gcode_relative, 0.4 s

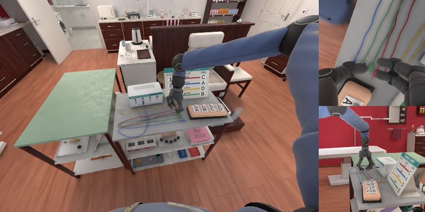R 739 -127 100, 0 1 -100, 86 52 0, 19, tips 0 -21 158, 15 20 161, -15 20 160. Base. Camera 139 -7 745, 70 -1 -71, -2 -100 0

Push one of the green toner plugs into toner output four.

G91 G1 X-32.4 Y-71.3 Z-10.7 A-0.1 B0.1 C-19.9 S18.6
